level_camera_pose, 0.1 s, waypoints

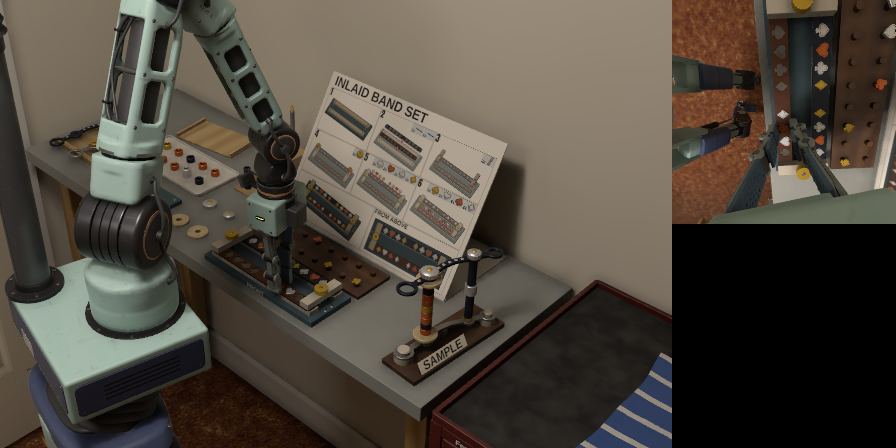R -101 1046 1375, 0 100 0, 53 0 85, 21. Base. Camera 1093, 0 56 83, 100 0 0
R475761594500600500553500585021 B500500500

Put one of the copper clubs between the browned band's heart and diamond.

R475760594500600500553500585023 B500499500
